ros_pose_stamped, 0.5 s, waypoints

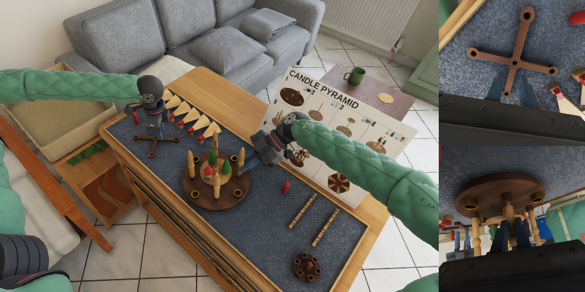R 666 75 850, -68 40 -62, -51 -86 0, 14. L 614 408 808, 0 0 -100, 81 59 0, 27. Camera 245 -160 1566, 48 38 -79, 63 -77 2
right_pose: {position: {x: 0.6661, y: 0.0754, z: 0.8497}, orientation: {x: -0.867, y: 0.239, z: 0.422, w: 0.114}}
right_gripper: {position: 0.0142}
left_pose: {position: {x: 0.6141, y: 0.4079, z: 0.8077}, orientation: {x: 0.454, y: 0.891, z: -0.001, w: 0.001}}
left_gripper: {position: 0.0272}

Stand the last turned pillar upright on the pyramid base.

right_pose: {position: {x: 0.6667, y: 0.0750, z: 0.8394}, orientation: {x: -0.867, y: 0.239, z: 0.422, w: 0.114}}
right_gripper: {position: 0.0002}
left_pose: {position: {x: 0.6139, y: 0.4080, z: 0.8078}, orientation: {x: 0.454, y: 0.891, z: -0.001, w: 0.001}}
